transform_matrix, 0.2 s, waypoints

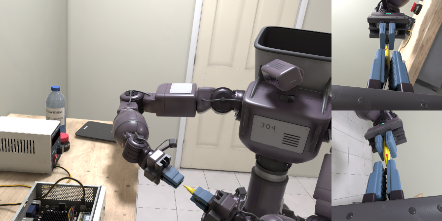R 614 -236 1000, 15 96 -24, 33 18 93, 6. L 623 -163 982, -13 -96 25, -17 -23 -96, 10. Camera 1403 36 1516, -87 -37 -34, -42 90 10
right matrix: -0.932 0.332 0.146 0.614 0.215 0.182 0.960 -0.236 0.292 0.926 -0.241 1.000; gripper: 0.006
left matrix: -0.977 -0.171 -0.127 0.623 0.165 -0.229 -0.959 -0.163 0.135 -0.958 0.252 0.982; gripper: 0.010

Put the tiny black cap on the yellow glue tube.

right matrix: -0.931 0.332 0.152 0.616 0.221 0.179 0.959 -0.226 0.291 0.926 -0.240 0.998
left matrix: -0.977 -0.170 -0.127 0.624 0.165 -0.229 -0.959 -0.163 0.134 -0.958 0.252 0.982
